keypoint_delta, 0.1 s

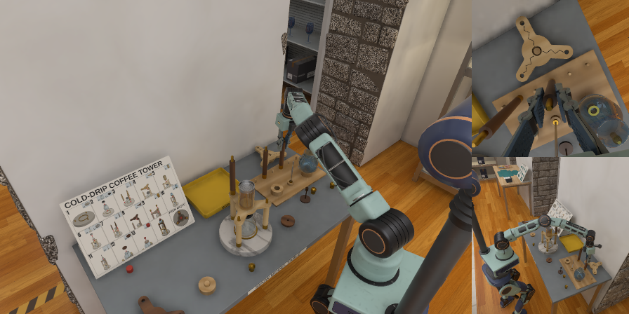R 214 937 1270, -6 99 12, 90 0 44, 20. Base. Camera 1846, 0 62 78, 100 1 0

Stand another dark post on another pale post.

R500483500508501504490501495 B500500500
